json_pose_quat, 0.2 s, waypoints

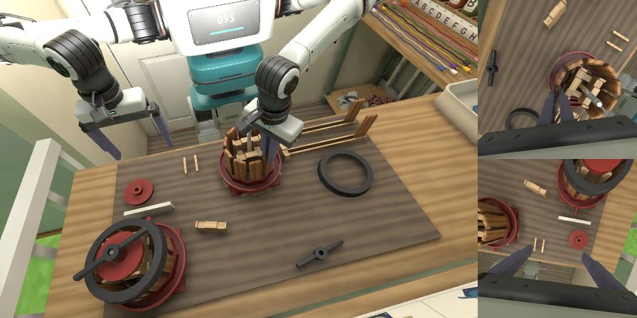R 399 -300 219, 0 0 -100, 0 -100 0, 128. L 487 22 163, 0 1 -100, -83 -56 0, 10. Base. Camera 788 -118 664, -53 10 -84, 26 96 -5
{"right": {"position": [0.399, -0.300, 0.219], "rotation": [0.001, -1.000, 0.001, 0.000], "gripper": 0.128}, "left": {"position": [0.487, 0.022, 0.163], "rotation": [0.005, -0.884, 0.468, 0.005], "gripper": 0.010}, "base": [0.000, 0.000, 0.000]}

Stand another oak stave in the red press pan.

{"left": {"position": [0.488, 0.023, 0.160], "rotation": [0.009, -0.884, 0.468, 0.007], "gripper": 0.000}}
